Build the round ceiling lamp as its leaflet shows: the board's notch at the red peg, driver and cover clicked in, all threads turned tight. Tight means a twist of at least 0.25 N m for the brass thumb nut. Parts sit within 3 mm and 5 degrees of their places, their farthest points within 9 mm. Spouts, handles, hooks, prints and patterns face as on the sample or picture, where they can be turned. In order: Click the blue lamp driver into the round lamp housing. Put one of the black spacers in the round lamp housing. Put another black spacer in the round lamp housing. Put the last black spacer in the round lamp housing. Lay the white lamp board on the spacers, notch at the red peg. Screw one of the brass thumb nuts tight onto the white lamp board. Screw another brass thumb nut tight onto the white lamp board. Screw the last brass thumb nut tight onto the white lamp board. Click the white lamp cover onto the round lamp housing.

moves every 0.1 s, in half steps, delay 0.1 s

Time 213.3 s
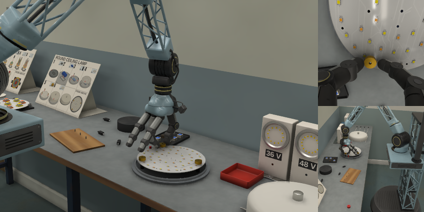C516 R506629593500600500428500431022t500476676i530624657m500521678r470624657e470470527

Rm500496500
Rt500503499i500499501m500497499r500499501
R500500500500506500500t500507498i500495504m500492497r500497503
R500500500500542502500t500512496i500493506m500486494r500494505
R500500500500580502500t500512496i500492506m500485494r500492506
R498500500500600500500t500512496i500492506m500485494r500492506
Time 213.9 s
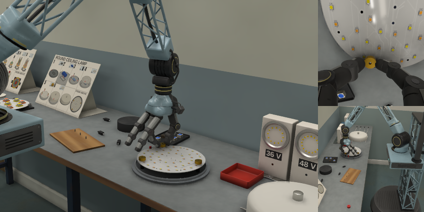C516 R506629593499600500415500447017t500477676i530619661m500518677r470620660e470470529

R498500500500604500500i500492506r500492506
R499500502500606500500i500492505r500492505
R498500500500606500500i500492505r500492505
R498500500500608500500i500492505r500492505e468488553
R499500502500610502500i500492505r500493504
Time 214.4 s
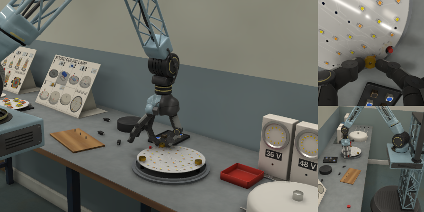C516 R506629593501600501409500541017t500477676i530607670m500517677r470608669e462465540

R499500502500610502500t500512496i500492504r500493504
R498500500500610502500i500492504r500493504
R499500502500610502500
R499500502500612502500i500496502r500494503
R499500502500612500500
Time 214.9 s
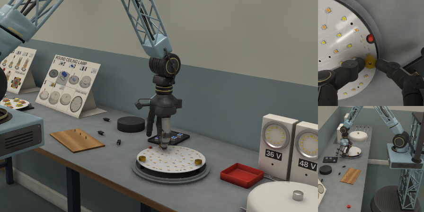C516 R507629593500600501488499599017t500477676i530596675m500517677r470598674e454464553

R499500502500612500500
R499500502500610502500
R500500502500610502500
R500500502500612500500e466508552
R499500502500610500500
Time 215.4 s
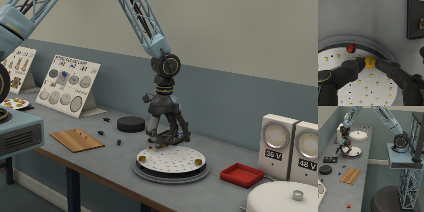C516 R507629593500600500580500561017t500478676i530595676m500517677r470595676e447464564

R499500502500608500500
R500500502500606500500
R500500502500606500500
R500500502500586500500
R500500502500544500500
